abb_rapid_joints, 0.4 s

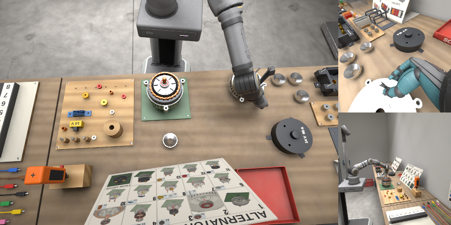R joints -45 64 -19 58 -118 -57 167, 442 434 36, -66 30 -69, 71 56 -43, 23, tips 12 10 104, 16 42 105, 2 49 106. Torso joints 571. Base. Camera 784 94 674, -35 -2 -94, -9 100 1
MoveAbsJ [-45.3,64.2,-19.5,58.2,-117.7,-57.2,167.3], vmax, fine, tool0;
g_MoveTo 23.4;
Set_thumb [11.5,9.7,104.5];
Set_index [16.4,42.3,104.8];
Set_middle [2.4,49.3,105.9];
Set_torso [570.9];
Set_base [0.0,0.0,0.0];

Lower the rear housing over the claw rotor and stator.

MoveAbsJ [-44.5,58.6,-20.0,68.2,-116.0,-54.7,164.2], vmax, fine, tool0;
g_MoveTo 8.5;
Set_thumb [16.7,25.8,102.3];
Set_index [16.4,34.9,101.7];
Set_middle [3.3,40.4,101.8];
Set_base [-0.1,0.0,0.0];
